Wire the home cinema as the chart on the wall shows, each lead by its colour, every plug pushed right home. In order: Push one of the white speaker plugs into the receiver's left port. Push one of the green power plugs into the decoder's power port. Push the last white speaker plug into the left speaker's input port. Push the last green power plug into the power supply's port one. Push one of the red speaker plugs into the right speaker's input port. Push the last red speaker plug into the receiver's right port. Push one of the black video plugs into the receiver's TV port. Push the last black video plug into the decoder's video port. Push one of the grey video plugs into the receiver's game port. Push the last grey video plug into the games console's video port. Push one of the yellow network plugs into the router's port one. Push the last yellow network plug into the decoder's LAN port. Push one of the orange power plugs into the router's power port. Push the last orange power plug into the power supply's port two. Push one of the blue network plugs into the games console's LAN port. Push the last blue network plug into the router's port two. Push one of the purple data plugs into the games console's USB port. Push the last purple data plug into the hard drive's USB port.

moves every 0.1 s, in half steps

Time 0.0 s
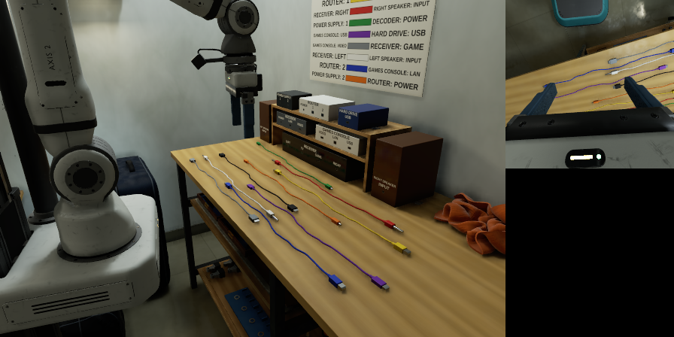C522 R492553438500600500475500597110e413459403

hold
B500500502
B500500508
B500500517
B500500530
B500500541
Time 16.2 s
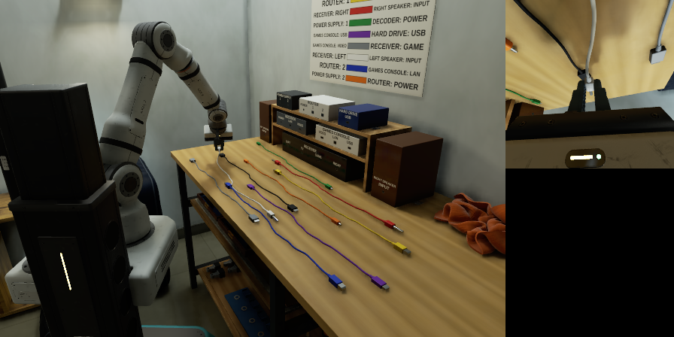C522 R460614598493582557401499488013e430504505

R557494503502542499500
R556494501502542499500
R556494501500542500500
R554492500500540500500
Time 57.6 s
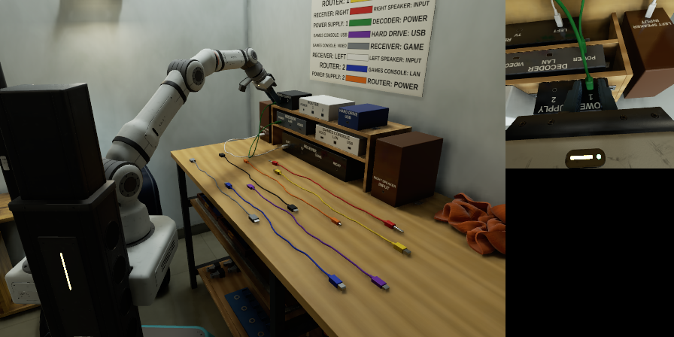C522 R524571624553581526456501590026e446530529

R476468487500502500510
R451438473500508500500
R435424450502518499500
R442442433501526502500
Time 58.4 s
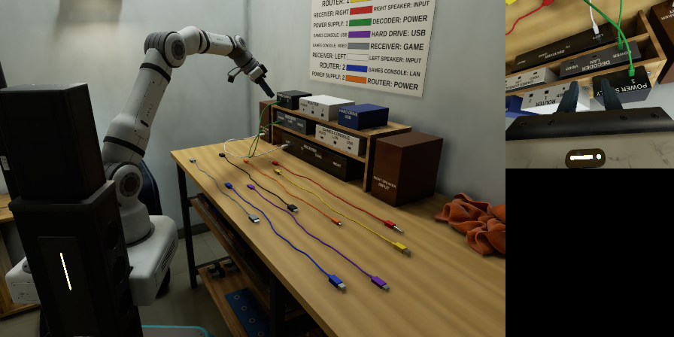C522 R518561596558581509484500599036e436510512

R550526388500528500500
R552526389500528500500
R551526392499528503500
R551524392499528503500
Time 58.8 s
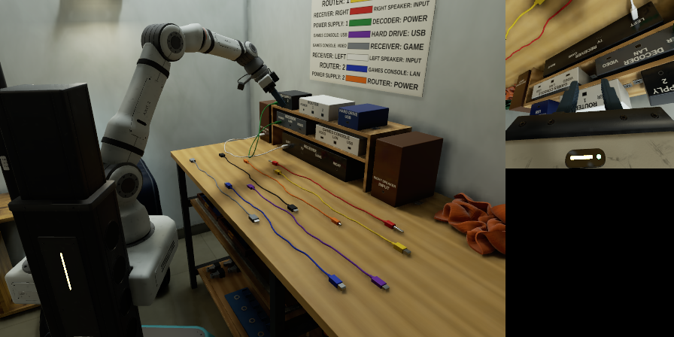C522 R529566574559581498503500600036e437505503

R551526392498528501500
R550526390500526500500
R550526390500526500500
R550524390500526500500
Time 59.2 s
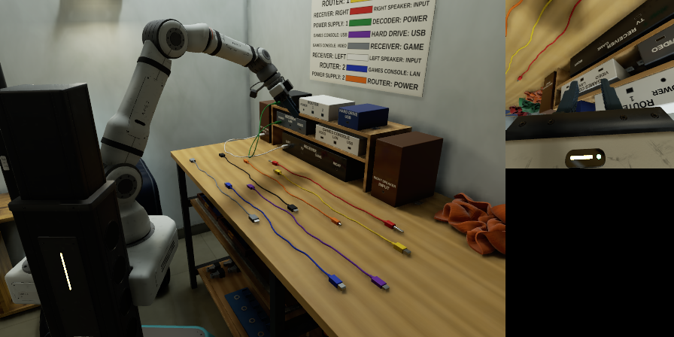C522 R539571551557581488522499598036e440503496

R550524393498528501500
R550524393498528501500
R550526390500528500500
R550526390500528500500
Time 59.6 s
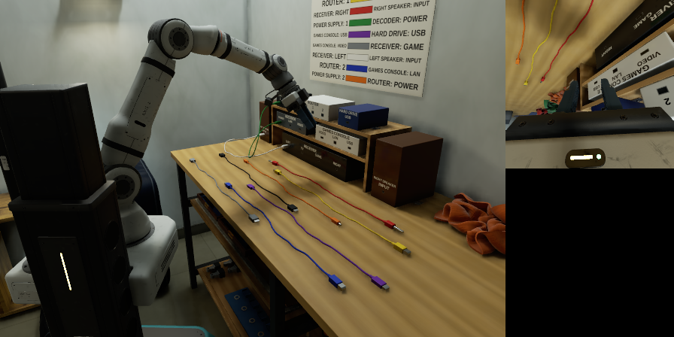C522 R549577529553581477541500591036e445503490

R549524391500528500500
R550526393498526501500
R550526393500526500500
R550526393500526500500
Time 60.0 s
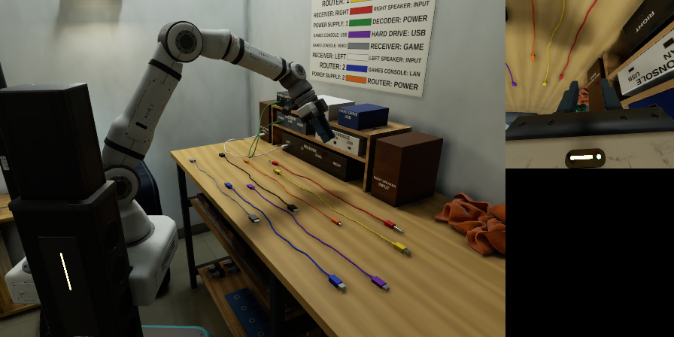C522 R559582507547582467557500582036e452505485

R550524393500528500500
R550524393500528500500
R548526394500526500500
R547526392499526498500
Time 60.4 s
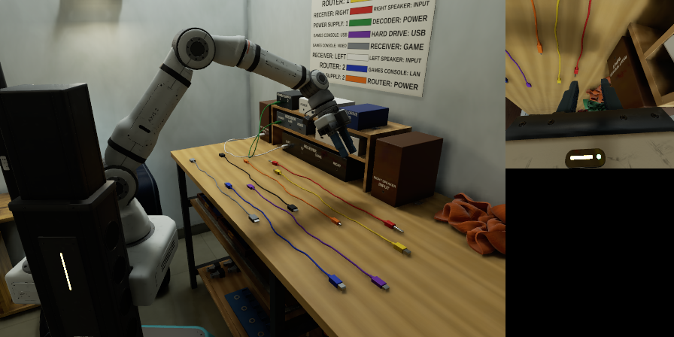C522 R568586488541582460570500571036e461509480

R547526392497526499500
R550524393498528501500
R548524394500528500500
R549528396500526500500
